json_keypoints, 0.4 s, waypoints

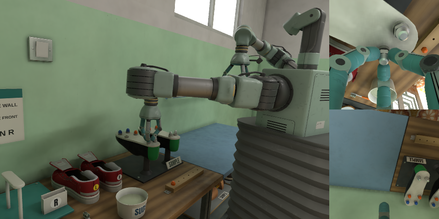R 379 -58 444, 0 0 -100, 0 100 0, 142, tips 0 -82 147, 71 41 147, -71 41 147. L 431 400 186, 0 0 -100, -12 -99 0, 13, tips 0 14 147, 14 -7 148, -12 -7 147. Base. Camera -408 834 483, 84 -51 -17, -50 -86 6
{"right": {"points": [379.5, -58.2, 563.8, 379.2, -139.5, 444.0, 379.2, 22.6, 443.6], "thumb": [0.0, -81.8, 146.7], "index": [70.7, 40.8, 146.7], "middle": [-70.7, 40.8, 146.7]}, "left": {"points": [431.4, 399.8, 306.4, 429.5, 383.1, 186.4, 433.4, 416.0, 186.4], "thumb": [0.0, 14.5, 146.7], "index": [13.7, -6.7, 147.7], "middle": [-11.9, -7.4, 146.7]}, "base": [0.0, 0.0, 0.000]}

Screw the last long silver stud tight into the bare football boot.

{"right": {"points": [379.0, -58.2, 563.8, 378.8, -139.3, 443.9, 378.8, 22.8, 443.7]}, "left": {"points": [431.5, 399.4, 308.4, 448.3, 386.1, 188.2, 413.3, 413.0, 188.5], "thumb": [0.0, 20.0, 146.5], "index": [18.6, -11.1, 146.1], "middle": [-17.1, -10.2, 146.4]}, "base": [-0.1, -0.2, 0.000]}
